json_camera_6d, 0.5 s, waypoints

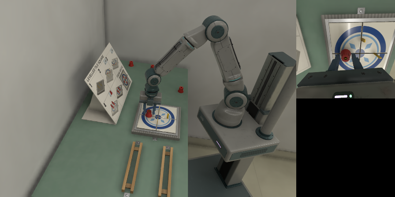R 5 70 1285, -8 78 62, 100 10 0, 38. Base. Camera 915, 7 -78 -62
{"arm": {"position": [0.005, 0.070, 1.285], "rotation": [0.060, -0.620, 0.782, 0.995, 0.098, 0.002], "gripper": 0.038}, "base": [0.000, 0.000, 0.000]}

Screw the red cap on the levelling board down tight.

{"arm": {"position": [0.006, 0.070, 1.286], "rotation": [-0.859, -0.373, 0.352, 0.506, -0.508, 0.697], "gripper": 0.038}, "base": [0.000, 0.000, 0.000]}
